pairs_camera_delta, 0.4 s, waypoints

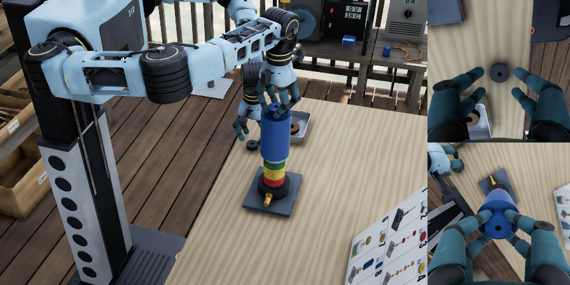R 154 -85 1271, 4 78 62, 70 43 -58, 17, tips 18 -18 130, 19 16 130, -19 15 130, -19 -17 131. L 121 -21 1582, 4 78 62, -91 -23 35, 43, tips 19 29 131, 19 -29 131, -19 -30 131, -19 29 131. Base. Camera 1017, -4 -78 -62

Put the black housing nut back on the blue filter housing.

R: position x=+4 y=+45 z=+36 rotation rx=+0.0 ry=+0.0 rz=+0.0 grip=-15 thumb thumb_x=+0 thumb_y=+10 thumb_z=-3 index index_x=+2 index_y=-19 index_z=-8 middle middle_x=+2 middle_y=-14 middle_z=-6 ring ring_x=+2 ring_y=+16 ring_z=-6 | L: position x=+0 y=+24 z=+17 rotation rx=-0.3 ry=+0.1 rz=-0.1 grip=-14 thumb thumb_x=+0 thumb_y=-8 thumb_z=+0 index index_x=+0 index_y=+8 index_z=+0 middle middle_x=+0 middle_y=+8 middle_z=+0 ring ring_x=+0 ring_y=-8 ring_z=+0 | base forward=+0 left=+0 turn_left=+0.0
